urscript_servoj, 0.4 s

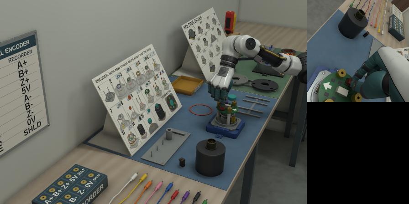R joints 19 24 100 50 -89 -37, 494 -280 118, 0 0 -100, 68 73 0, 0, tips 15 42 124, 17 52 126, 7 44 71, -10 40 63, -21 40 57. Torso joints 453. Base. Camera 1015 934 797, -18 -87 -46, -98 20 0
servoj([0.3352, 0.4239, 1.7430, 0.8705, -1.5574, -0.6380])
rq_move(255)
set_thumb([0.015, 0.042, 0.124])
set_index([0.017, 0.052, 0.126])
set_middle([0.007, 0.044, 0.071])
set_ring([-0.010, 0.040, 0.063])
set_little([-0.021, 0.040, 0.057])
set_torso([0.453])
set_base([0.000, 0.000, 0.0000])

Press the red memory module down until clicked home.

servoj([0.3223, 0.4153, 1.7117, 0.8640, -1.5262, -0.6676])
rq_move(254)
set_thumb([0.016, 0.056, 0.119])
set_index([0.019, 0.037, 0.119])
set_middle([0.007, 0.044, 0.066])
set_ring([-0.010, 0.041, 0.059])
set_little([-0.021, 0.040, 0.054])
set_base([0.000, 0.000, 0.0001])
